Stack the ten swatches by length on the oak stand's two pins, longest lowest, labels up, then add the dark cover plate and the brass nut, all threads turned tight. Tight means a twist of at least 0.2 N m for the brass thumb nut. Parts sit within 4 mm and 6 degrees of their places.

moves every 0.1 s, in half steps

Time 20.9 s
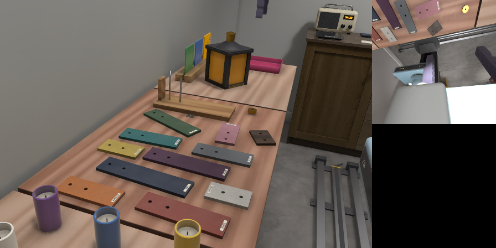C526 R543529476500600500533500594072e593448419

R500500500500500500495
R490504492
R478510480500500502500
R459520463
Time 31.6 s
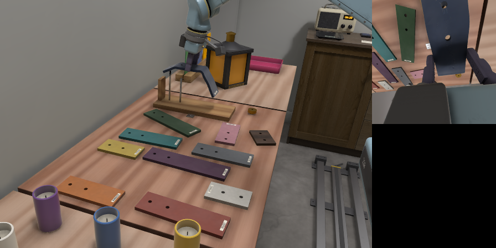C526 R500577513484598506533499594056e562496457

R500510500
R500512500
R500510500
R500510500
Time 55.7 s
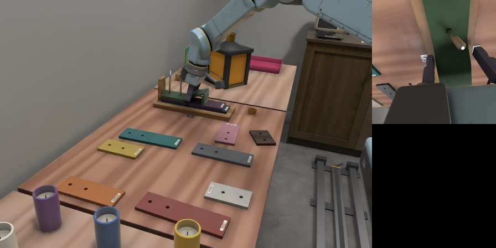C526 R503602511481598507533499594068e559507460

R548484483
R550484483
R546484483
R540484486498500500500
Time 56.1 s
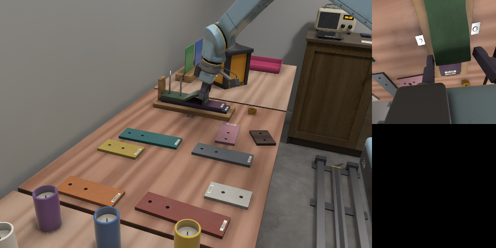C526 R512599508481598507533499594068e565496460

R529490491
R513496495
hold
hold
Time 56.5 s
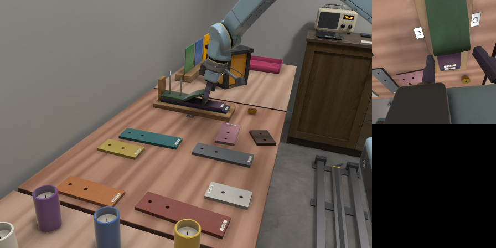C526 R516597507481598506533500594068e568493460

R501500508500500500460
R503500514500500500460
R503502516500500500460
R501500514500500500466
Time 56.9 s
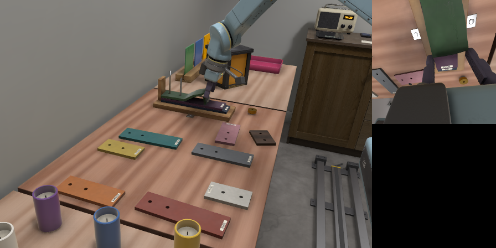C526 R516597509481598506533501594055e568494461

R499498516
R500498520
R497500519
R491500506
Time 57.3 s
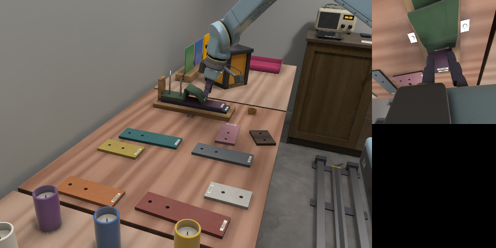C526 R516597512481598506533500594024e568496462

hold
hold
hold
hold
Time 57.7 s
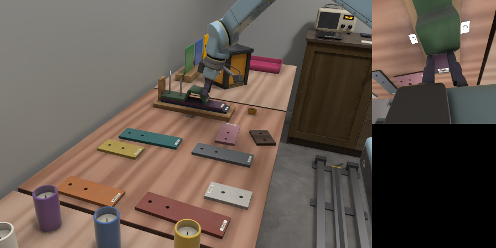C526 R515597512481598506533500594024e568496462

R506490499
R511480496
R513472495
R513472495
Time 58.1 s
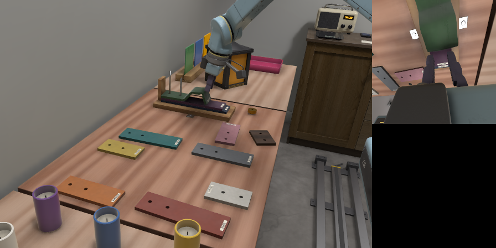C526 R517592511481598507533500594024e569493461

R513474495
R511478496
R506486497
hold
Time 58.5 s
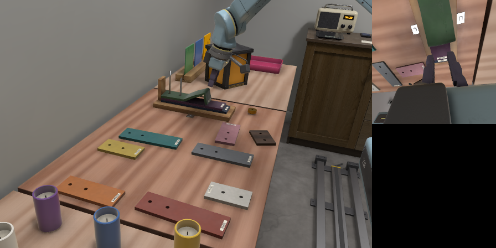C526 R519588510481598507533500594024e571488460

hold
R500500500
R500500500500500498540
R494502501497498494540
R486504501496498491540
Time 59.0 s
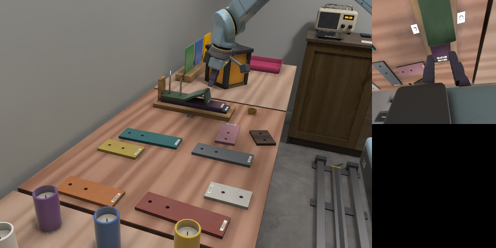C526 R519588510482598506533500594027e571489459

R482506499496498489535
R479506496495496487500
R482506499495496485500
R481508497495496485500
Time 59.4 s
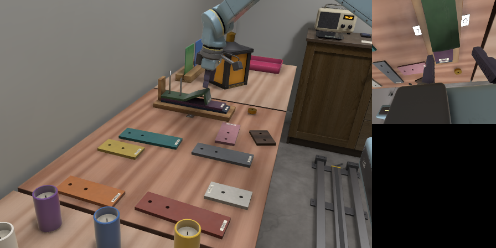C526 R515590510493600502530501595066e564495458

R479508498495496487500
R482508499495498487500
R486516499498498488500
R489526498499498492500
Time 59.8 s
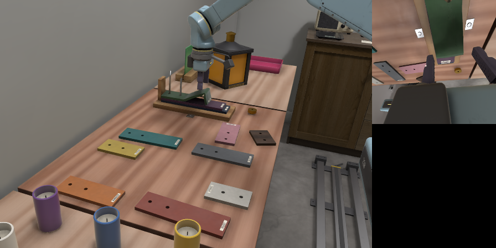C526 R511592510503600499528500596066e558503458

R494530499
R498532500500500498500
R500518500
hold
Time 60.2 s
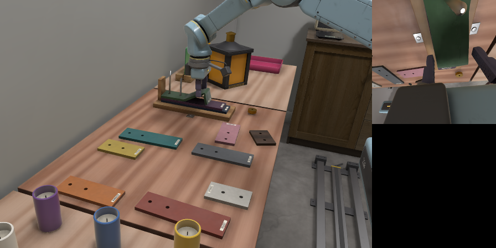C526 R510597510505600498528500596066e556508458

hold
R500500500
R500500500500500500486
R501500504
R501500506
